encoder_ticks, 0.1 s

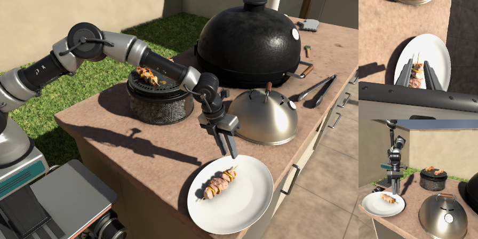R joints 26 59 -37 65 37 46 -62, 529 -525 101, 20 -29 -94, -6 -96 28, 31. Torso joints 280. Camera -66 -811 743, 60 52 -61, 65 -76 -1
2344,2720,1632,2787,2474,2566,1338,31,280

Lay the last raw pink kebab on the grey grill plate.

2348,2728,1637,2789,2477,2551,1335,31,280
